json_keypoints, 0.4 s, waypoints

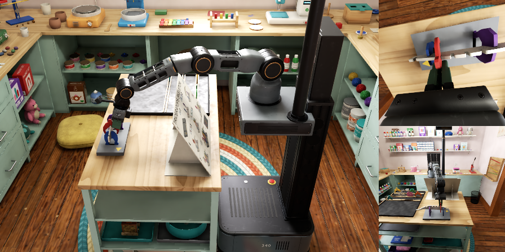R 722 169 890, 29 1 -96, 2 -100 0, 5. Base. Camera 363 1639 1879, 2 -83 -56, -100 -2 -1
{"arm": {"points": [687.6, 168.4, 1004.7, 722.0, 182.1, 889.9, 722.4, 156.8, 889.7]}, "base": [0.0, 0.0, 0.000]}

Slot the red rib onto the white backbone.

{"arm": {"points": [687.9, 168.0, 988.0, 722.4, 180.6, 873.2, 722.8, 157.7, 873.1]}, "base": [0.1, 0.0, 0.000]}
